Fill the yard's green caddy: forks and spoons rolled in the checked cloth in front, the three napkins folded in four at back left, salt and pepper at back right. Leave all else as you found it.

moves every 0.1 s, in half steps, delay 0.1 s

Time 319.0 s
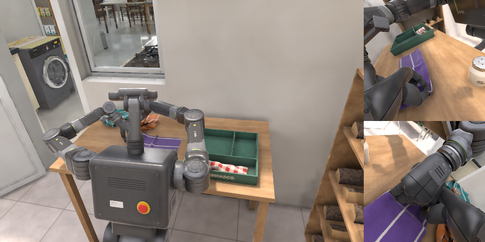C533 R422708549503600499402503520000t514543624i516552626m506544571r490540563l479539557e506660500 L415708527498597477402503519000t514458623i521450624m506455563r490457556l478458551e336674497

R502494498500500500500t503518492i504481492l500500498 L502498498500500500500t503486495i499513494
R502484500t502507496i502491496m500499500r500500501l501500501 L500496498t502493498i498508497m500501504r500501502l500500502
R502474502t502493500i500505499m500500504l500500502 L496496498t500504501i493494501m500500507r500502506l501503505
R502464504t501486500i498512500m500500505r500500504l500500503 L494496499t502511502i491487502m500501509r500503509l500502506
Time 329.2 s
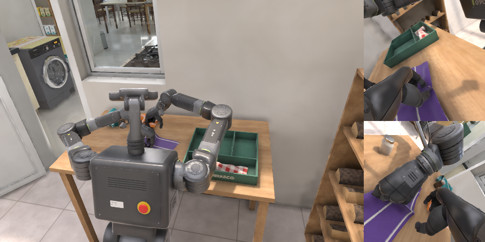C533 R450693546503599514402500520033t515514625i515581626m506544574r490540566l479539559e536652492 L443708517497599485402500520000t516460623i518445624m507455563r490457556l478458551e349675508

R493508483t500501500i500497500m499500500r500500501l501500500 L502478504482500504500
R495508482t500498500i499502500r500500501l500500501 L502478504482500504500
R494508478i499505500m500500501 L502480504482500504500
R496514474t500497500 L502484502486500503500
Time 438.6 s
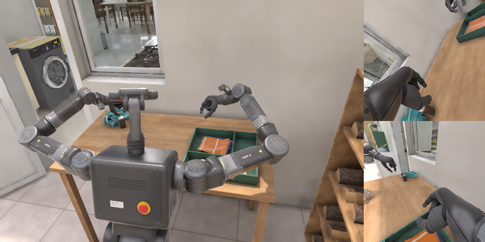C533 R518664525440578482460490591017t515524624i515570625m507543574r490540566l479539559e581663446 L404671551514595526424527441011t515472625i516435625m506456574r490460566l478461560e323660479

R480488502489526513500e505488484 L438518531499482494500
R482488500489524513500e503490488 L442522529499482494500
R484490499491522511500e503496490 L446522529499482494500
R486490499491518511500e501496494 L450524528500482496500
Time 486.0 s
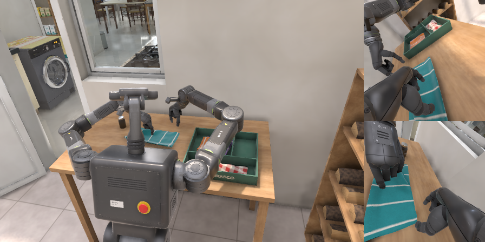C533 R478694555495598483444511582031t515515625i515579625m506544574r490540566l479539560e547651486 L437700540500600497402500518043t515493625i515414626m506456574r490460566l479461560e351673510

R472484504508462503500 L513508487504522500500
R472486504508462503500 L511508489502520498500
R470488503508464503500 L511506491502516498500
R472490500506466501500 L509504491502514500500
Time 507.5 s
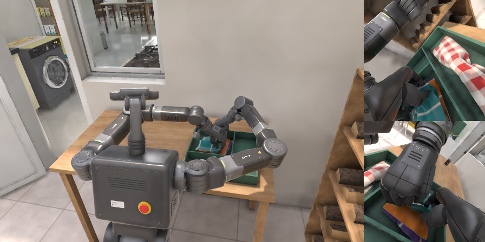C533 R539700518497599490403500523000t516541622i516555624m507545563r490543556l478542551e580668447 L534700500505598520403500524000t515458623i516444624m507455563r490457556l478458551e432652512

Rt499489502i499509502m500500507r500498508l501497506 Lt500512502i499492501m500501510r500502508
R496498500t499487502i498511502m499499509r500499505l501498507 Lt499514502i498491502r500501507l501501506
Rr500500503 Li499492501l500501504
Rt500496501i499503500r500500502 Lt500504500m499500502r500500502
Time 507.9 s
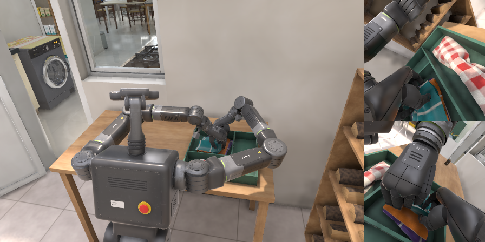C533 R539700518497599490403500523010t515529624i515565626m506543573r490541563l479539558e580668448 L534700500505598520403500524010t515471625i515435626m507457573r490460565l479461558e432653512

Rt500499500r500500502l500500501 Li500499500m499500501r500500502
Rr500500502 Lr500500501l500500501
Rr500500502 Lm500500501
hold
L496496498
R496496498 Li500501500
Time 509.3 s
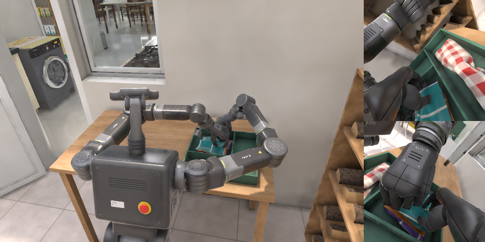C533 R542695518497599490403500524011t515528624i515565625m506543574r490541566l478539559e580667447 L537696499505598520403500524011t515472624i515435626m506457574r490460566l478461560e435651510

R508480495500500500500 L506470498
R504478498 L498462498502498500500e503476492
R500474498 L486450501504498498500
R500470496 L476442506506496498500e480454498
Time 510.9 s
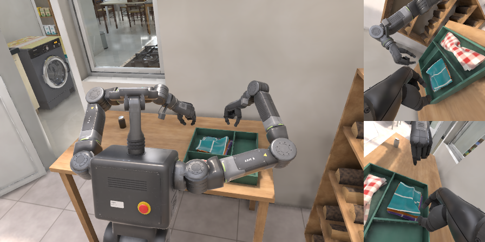C533 R553671511497600496421500561011t515528624i515565625m506543574r490541566l478539559e584660434 L494669513508593536401503515011t515472624i515435626m506457574r490460566l478461560e390633515

R524472480504534496500 L425490520508496497500
R524476480504530496500 L433492516506496499500
R522480480504526498500 L443496515504498500500
R523482484502524498500 L455496512502498500500
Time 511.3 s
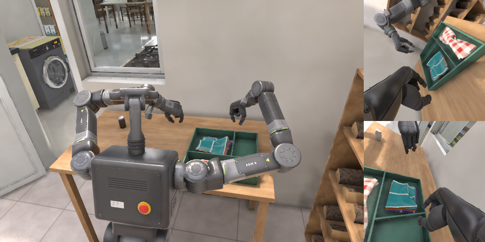C533 R559667508499600499436500576011t515528624i515565625m506543574r490541566l478539559e585660427 L481667517508591541401503513011t515472624i515435626m506457574r490460566l478461560e377636514

R517486487502520498500 L472498506502498500500
R513488489502516498500
R507492491502510500500
hold
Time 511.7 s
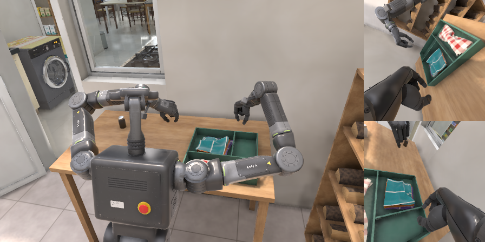C533 R562665506500600500444500583011t515528624i515565625m506543574r490541566l478539559e585660425 L477667518508591541401503512011t515472624i515435626m506457574r490460566l478461560e374636514

L498498500
hold
hold
Lt500501500i500498500
Lt500510502i500488502m500499509
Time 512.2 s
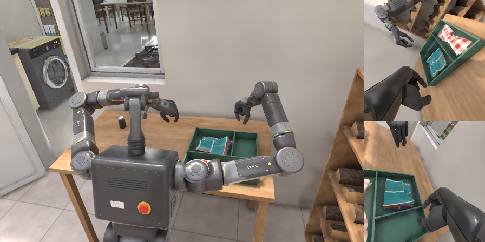C533 R562665506499600500445499583011t515528624i515565625m506543574r490541566l478539559e585660424 L477667518508591541401503512011t515472624i515435626m506457574r490460566l478461560e374636514

Lt500524502i502475501m499486534
Lt500534500i505469500m498463547
Lt500528498i505475498m499447538
Lt500519496i506484497m501452517
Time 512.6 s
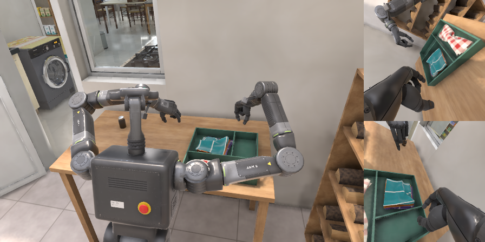C533 R562665506499600500445499583011t515528624i515565625m506543574r490541566l478539559e585660424 L477667518508591541401503512050t515493627i517411627m505444608r490460566l478461560e374636514

Ri501500500 Lt500509498i504492498m502471503
Lm502487500
hold
Ri499500500 Lm500498500
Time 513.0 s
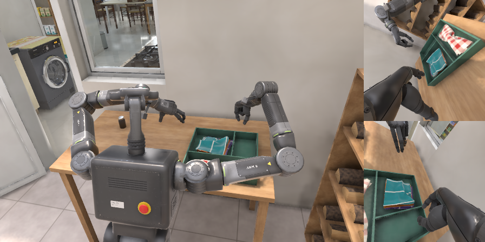C533 R562665506499600500445499583011t515528624i516565625m506543574r490541566l478539559e585660424 L477667518508591541401503512096t515512623i523395624m506395626r490460566l478461560e374636514

R500496498500504500500t500495500i499506500 L490498503t500490501i500508501m500506499
R504496496500506500500t500489500i499512500 L479496510498498500500t500485501i500513501m500512499e482502496
R507494493500510498500t500484500i499516500 L467496517496496498500i500513501m500512500e467506493
R509494491500514498500t500486500i500514500 L458496524494492499500t500494500i500504500m500506500
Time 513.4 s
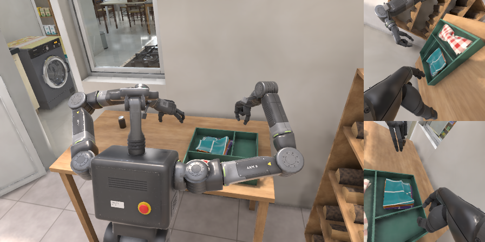C533 R562665506499600500447499585018t515523624i515570626m506543574r490541566l478539559e585660424 L476667519508591541401503512087t515503624i523402626m506400625r490460566l478461560e372637513

R511492489500518500500 L448498530492492499500t500498500m500501500
R513492489500518500500 L443496537492490501500i500502500m500503500
R517492489500520500500 L437496539492490501500
R519492486500522500500 L431498542492488501500
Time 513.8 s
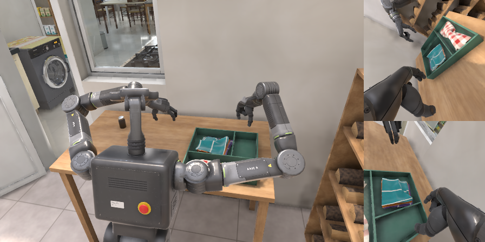C533 R565664504500600500457500590039t515510624i515584626m506543574r490541566l478539559e586660421 L466667525506593537400504505074t515497624i523408626m506407625r490460566l478461560e362640511

R521490484500524500500 L426500546490488499500e446522480
R521490484500526498500 L424500549490488499500m500501500e448522478
R521490484500528498500 L420502553488486499500e450524478
R523492484500528500500 L418504553488486499500e456526480
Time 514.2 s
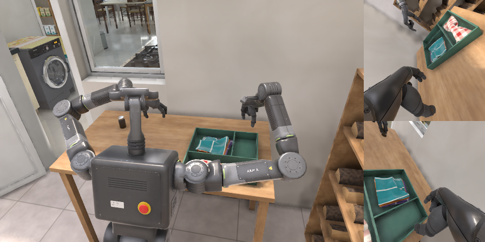C533 R569663502500600500470500595039t515509624i515584626m506543574r490541566l478539559e586660418 L454667533504595532400505498072t515497624i523410626m506409625r490460566l478461560e354644508

R523492484500528500500 L415506557488486499500e456526478
R525490484500528500500 L415506559488486501500e462522479
R523488482500528498500 L415510559488486501500e468518481
R525490484500530498500 L415512559488486501500
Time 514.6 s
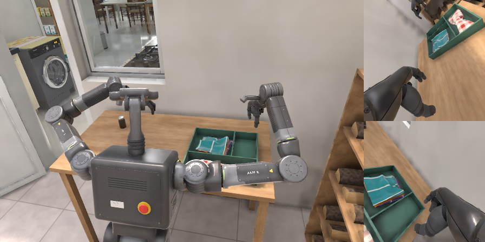C533 R574662499500600500489500599039t515509624i515584626m506543574r490541566l478539559e586661415 L438669544502597524401505489072t515497624i523410626m506410625r490460566l478461560e345649503

R525488484500530500500 L417514561488486499500
R525490484500530500500 L419518561488486499500
R523490484500528500500 L423522561488486499500
R523490484500526498500 L425524559490486499500
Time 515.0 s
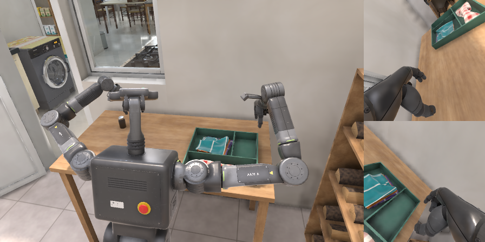C533 R579660496500600500508500600039t515509624i515584626m506543574r490541566l478539559e585661413 L422672555501599516402504479072t515497624i523410626m506410625r490460566l478461560e341653501

R523490484500526498500 L428526556490486501500
R521490484500526498500 L434526554490486501500e502506504
R519492484500524500500 L442528551490488501500e504504504
R519492486500522500500 L448528549492490501500
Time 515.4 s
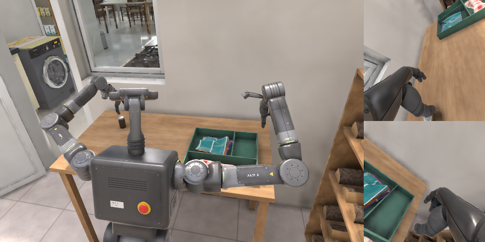C533 R584659493500600500526500597039t515509624i515584626m506543574r490541566l478539559e585662412 L408677566500600508405503470072t515497624i523410626m506410625r490460566l478461560e340656500

R517492487500520500500 L454530544494490501500
R515492489500518500500 L461530539494490501500
R511494489500516500500 L467528533494492501500
R511494491500514500500 L472522528494494501500
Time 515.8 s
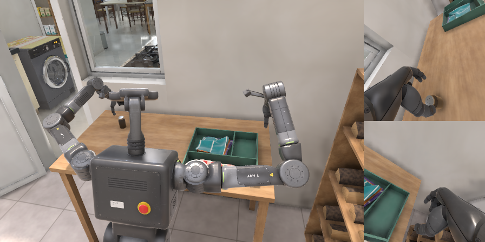C533 R587658491500600500540500592039t515509624i515584626m506543574r490541566l478539559e585662411 L398684575500600502407501463072t515497624i523410626m506410625r490460566l478461560e342658503

L482516520
R504496496500504498500
L498500500500498500500
hold
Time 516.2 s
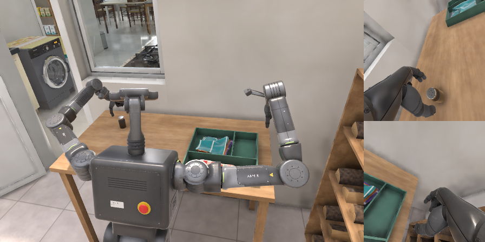C533 R589657490500600500545500589039t515509624i515584626m506543574r490541566l478539559e585662411 L395687579500600500408500461072t515497624i523410626m506410625r490460566l478461560e343658504

hold
L498506500t500496500i500502500m500503500
L498516500t500494500i500504500m500505500
L498526500t500494500m500505500
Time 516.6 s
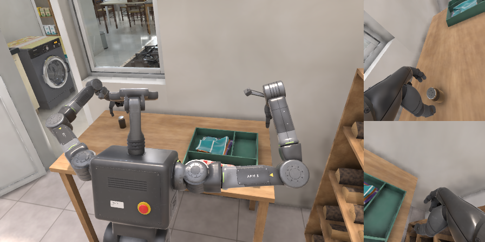C533 R589657490501600500545500589039t515509624i515584626m506543574r490541566l478539559e585662411 L395688579500600500408500460069t515495624i523411626m506411625r490460566l478461560e343659504

L500530498t500496500i500504500m500504500
L500534500t500499500i500499500m500501500
L498536500t500494500i500502500m500503500r500500499l501500499
L498538500t500499500m500501500r500500501l501500500
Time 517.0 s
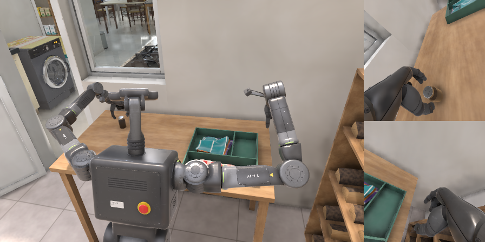C533 R589657490501600500545500589039t515509624i515584626m506543574r490541566l478539559e585662411 L395693579500600500408500460061t515491624i523414626m506415625r490460566l478461560e342661503

L498536498t500496500m500502500r500500499e496510496
L498528498t500502500i500502500m500499500r500500501e498506498
L498520498m500499500e498504498
R498498498 L500512500m500499500
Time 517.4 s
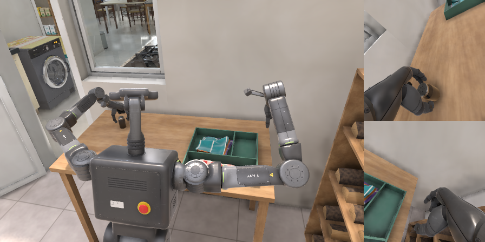C533 R589657490501600500545500589039t515509624i515584626m506543574r490541566l478539559e585662411 L395700579500600500408500460056t515488624i523416626m506417625r490460566l479461559e341663503

hold
Lm500501500
Lt500497500i501502500m500503500
Lt500494500i501504500m500505500
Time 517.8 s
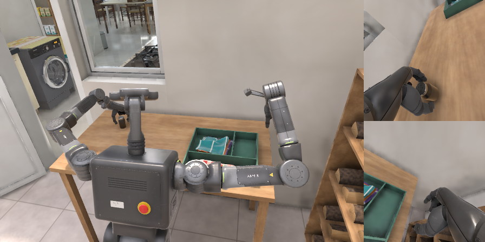C533 R589657490501600500545500589039t515509624i515584626m506543574r490541566l478539559e585662411 L395702580500600500408500460057t515489624i523417626m506417625r490460567l479461560e341664503

Li500505500m500505500
Lt500495500i500505500m500505500
Lt500496500i500505500m500505500
Li500506500m500505500
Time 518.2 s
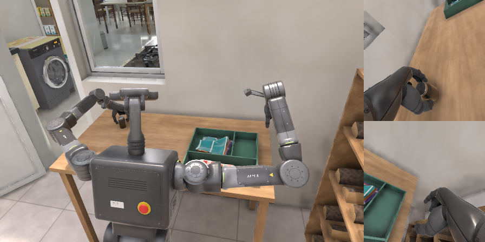C533 R589657490501600500545500589039t515509624i515584626m506543574r490541566l478539559e585662411 L395702580500600500408500460044t515483624i524423626m506424625r490460567l479461560e341664503

Lt500497500i500506500m500505500
Lt500501500i500506500m500505500
Lt500502500i500506500m500505500
Li500501500m500505500
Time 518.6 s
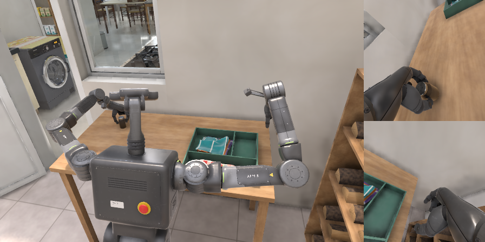C533 R589657490501600500545500589039t515509624i515584626m506543574r490541566l478539559e585662411 L395702580500600500408500460038t515483624i524429626m506430625r490460567l479461560e341664503

Lm500505500
Lm500505500
Lt500495499i499505499m500501499r500500499
Lt500489499i499507499m500503499r500500497l500500498
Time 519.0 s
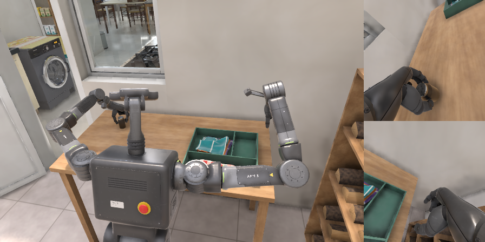C533 R589657490501600500545500589039t515509624i515584626m506543574r490541566l478539559e585662411 L395702580500600500408500460038t515484624i524430626m506433626r490460566l479461560e341664503

Lt500488499i499507499
Lt501487499m500504499r500500497l501500497
Lt501486498i499507498m500506498r500500497
Lt501485497i499508498m500506497r500500497l501499497
Lr500500497
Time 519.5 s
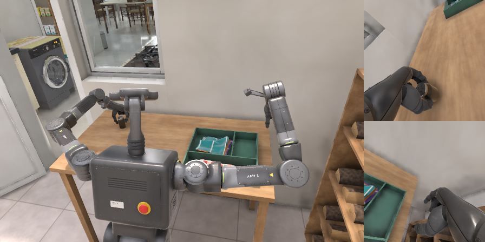C533 R589657490501600500545500589039t515509624i515584626m506543574r490541566l478539559e585662411 L395702579500600500408500460035t515482624i524431626m506433625r490460562l479461556e341664503

Lr500500497l500500498
Ll500500498
Lt502486498r500499497l500500498
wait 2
Lr499499499l500499499
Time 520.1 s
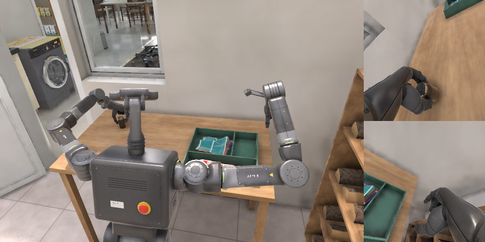C533 R589657490501600500545500589039t515509624i515584626m506543574r490541566l478539559e585662411 L395702580500600500408500460035t515482624i524431626m506433625r490459558l479460552e341664503

hold
L500498498
Lr500499499l500499499
hold
L500498498
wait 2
L500484498
L502470498
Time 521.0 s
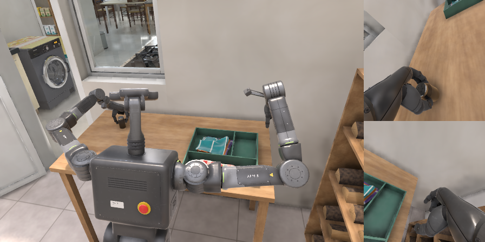C533 R589657490501600500545500589039t515509624i515584626m506543574r490541566l478539559e585662411 L395702579500600500408500460035t515482624i524431626m506433625r490458556l478458551e341664503

L506454496
L509450491
L517446489t501483497i499509498r500499499
L525444486t502481497i499510498m499507498
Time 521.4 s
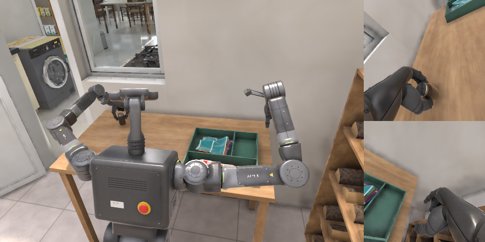C533 R589657490501600500545500589039t515509624i515584626m506543574r490541566l478539559e585662411 L397694579500600500408500460035t515482624i524431626m506433625r490458556l478458551e342661503

L537446481t502479496i499511497m499508498
L546450476t502480496
L558456471e515474507
L566458468m500508497
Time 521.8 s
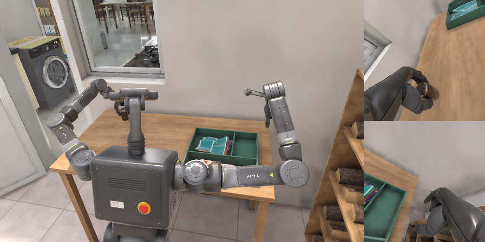C533 R589657490501600500545500589039t515509624i515584626m506543574r490541566l478539559e585662411 L406684575500600500408500460034t515482624i524431626m505433625r490457556l478458551e344657504

L573466464
L579472461
L583476461
L585478461e527480514
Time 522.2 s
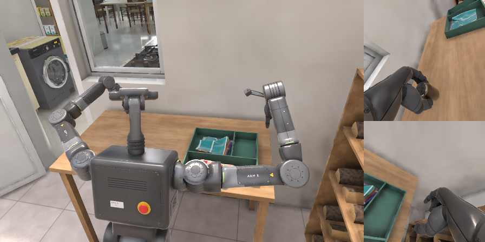C533 R589657490501600500545500589039t515509624i515584626m506543574r490541566l478539559e585661411 L421678568500600500408499460034t515482624i524431626m506433625r490457556l478458551e348653507

L589484458e531480515
L591488456e536480517
L595488456e544480520
L595490456500500498500e546482520
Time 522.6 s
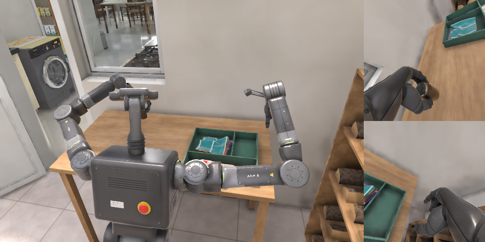C533 R589657490501600500545500589039t515509624i515584626m506543574r490541566l478539559e585662411 L439676560499600500408499460034t515482624i524431626m506433625r490457556l478458551e355649510

L597490456e552484522
L596494454e560482523
L599496456e564478521
L597496456
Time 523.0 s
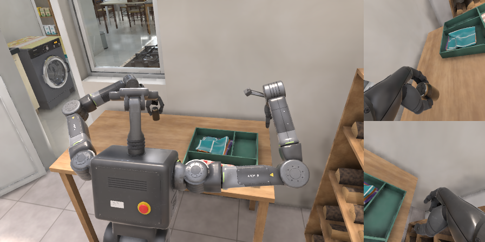C533 R589657490501600500545500589039t515509624i515584626m506543574r490541566l478539559e585661411 L456675553500600500408500460034t515482624i524431626m506433625r490457556l478458551e362646513

L599496456
L597496456
L595498456e579482511
L593498458e579478505
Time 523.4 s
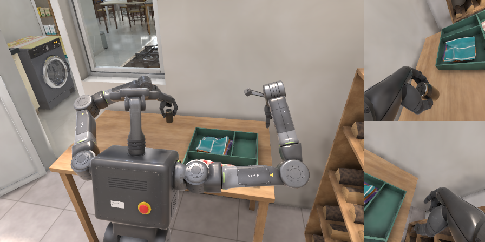C533 R589657490501600500545500589039t515509624i515584626m506543574r490541566l478539559e585662411 L477675544500600499408500460034t515482624i524431626m506433625r490457556l478458551e380642517

L591498458
L589500458
L585500463
L585498463
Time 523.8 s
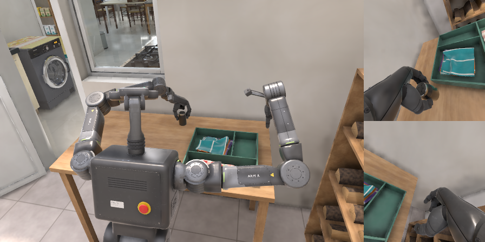C533 R589657490501600500545500589039t515509624i515584626m506543574r490541566l478539559e585661410 L493675537500600499408500460034t515482624i524431626m506433625r490457556l478458551e391639517

L579498463e579486489
L577498463
L572498468
L568496470
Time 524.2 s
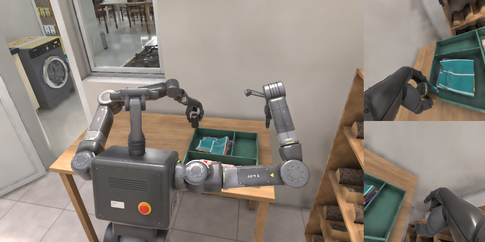C533 R589657490501600500545500589039t515509624i515584626m506543574r490541566l478539559e585662411 L511676530500600499408500460034t515482624i524431626m506433625r490457556l478458551e410637515

L564498471
L558500471
L552500476
L546498478e552500480
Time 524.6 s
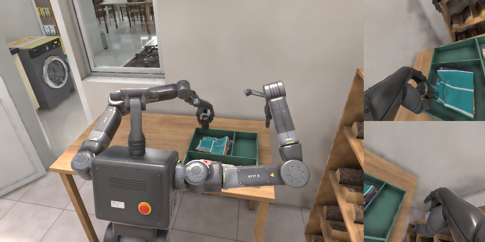C533 R589657490501600500545500589039t515509624i515584626m506543574r490541566l478539559e585662411 L523676525500600500408500460034t515482624i524431626m506433625r490457556l478458551e421637512

L539498483e546498480
L533496485
L519498490
hold
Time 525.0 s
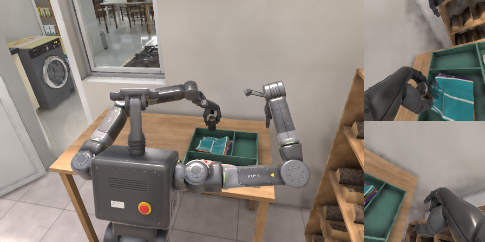C533 R589657490501600500545500589039t515509624i515584626m506543574r490541566l478539559e585661411 L530676522500600500408500460034t515482624i524431626m506433625r490457556l478458551e428637509

hold
hold
hold
hold
hold
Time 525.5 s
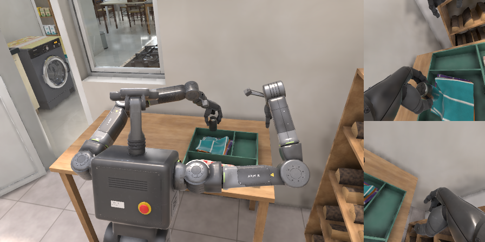C533 R589657490501600500545500589039t515509624i515584626m506543574r490541566l478539559e585661411 L530676522500600500408500460034t515482624i524431626m506433625r490457556l478458551e428637509

L496496498
hold
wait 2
B500497500
B500487500
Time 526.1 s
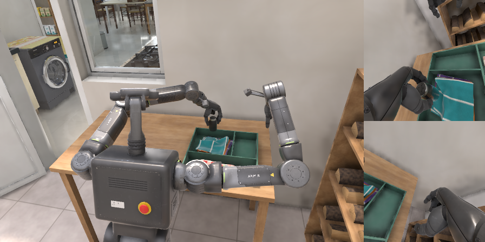C533 R589657490501600500545500589039t515509624i515584626m506543574r490541566l478539559e586661411 L530676522501600500408500460034t515482624i524431626m506433625r490457556l478458551e428637509

Lt501480496i498512497 B500474500
R506500498500500502500 B500462500
B500453500
B500449500
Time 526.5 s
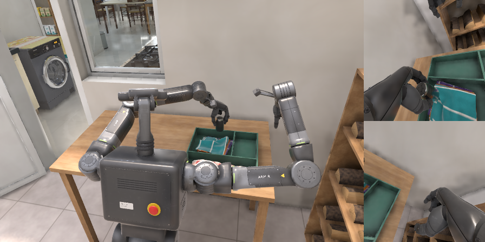C533 R600657488500600500545500589039t515509624i515584626m506543574r490541566l478539559e594661409 L541676520501600500408500460034t515482624i524431626m506433625r490457556l478458551e438637507

B500450500
R494496499 L494496499 B500457500
B500467500
B500480500
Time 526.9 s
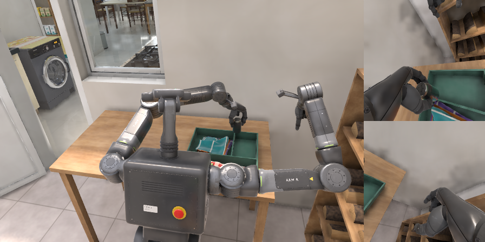C533 R620658484500600500545500589039t515509624i515584626m506543574r490541566l478539559e614661405 L561676516500600500408500460034t515482624i524431626m506433625r490457556l478458551e457637503

hold
hold
hold
hold
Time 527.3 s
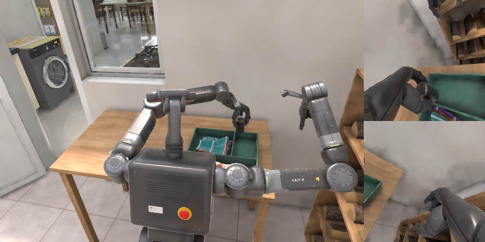C533 R622657483500600500545500589039t515509624i515584626m506543574r490541566l478539559e619661405 L563676516501600500408500460034t515482624i524431626m506433625r490457556l478458551e461637502

hold
hold
hold
hold
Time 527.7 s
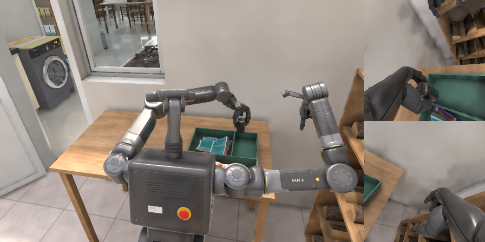C533 R623658483500600500545500589039t515509624i515584626m506543574r490541566l478539559e619661404 L564676515500600500408500460034t515482624i524431626m506433625r490457556l478458551e462637502

hold
hold
L508502497
L516508497
